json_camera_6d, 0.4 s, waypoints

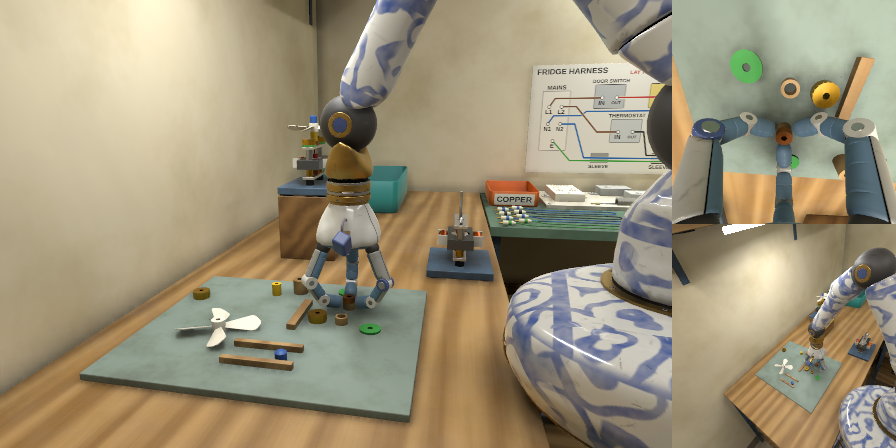R 19 114 694, 1 97 24, -80 -13 58, 24, tips 0 -20 132, 17 10 133, -17 10 132. Base. Camera 290, -1 -97 -24
{"arm": {"position": [0.019, 0.114, 0.694], "rotation": [-0.597, 0.199, -0.777, -0.802, -0.135, 0.581], "gripper": 0.024, "thumb": [0.000, -0.020, 0.132], "index": [0.017, 0.010, 0.133], "middle": [-0.017, 0.010, 0.132]}, "base": [0.000, 0.000, 0.000]}

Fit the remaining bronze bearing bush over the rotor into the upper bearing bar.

{"arm": {"position": [0.019, 0.114, 0.694], "rotation": [-0.595, 0.199, -0.779, -0.803, -0.131, 0.581], "gripper": 0.012, "thumb": [0.000, -0.014, 0.132], "index": [0.012, 0.007, 0.133], "middle": [-0.013, 0.008, 0.132]}, "base": [0.000, 0.000, 0.000]}
